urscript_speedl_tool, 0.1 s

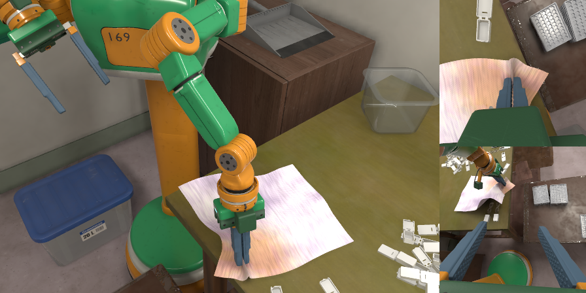R -241 376 552, 56 73 -39, -78 29 -56, 80. L 45 632 382, 7 97 -22, -95 0 -31, 2. Camera 1370, 0 67 74, 100 -1 0

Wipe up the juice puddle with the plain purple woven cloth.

speedl(in_tool([-0.002, 0.003, -0.003, 0.00, 0.00, 0.00]), a=5) # right
rq_move(0) # right
speedl(in_tool([0.005, -0.067, -0.005, 0.00, 0.00, 0.00]), a=5) # left
rq_move(255) # left
